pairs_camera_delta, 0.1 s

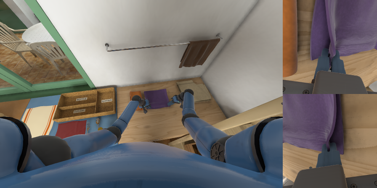R 278 102 964, -53 48 70, 83 16 53, 3. L 77 127 947, 52 36 77, 84 -36 -40, 9. Base. Head 0 58. Camera 1698, 0 -53 -85

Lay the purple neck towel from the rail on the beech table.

R: position x=+0 y=+0 z=-1 rotation rx=-0.1 ry=+0.1 rz=+0.0 grip=+15 | L: position x=+0 y=+1 z=+0 rotation rx=+0.1 ry=+0.0 rz=+0.0 grip=+15 | base forward=+0 left=+0 turn_left=+0.0
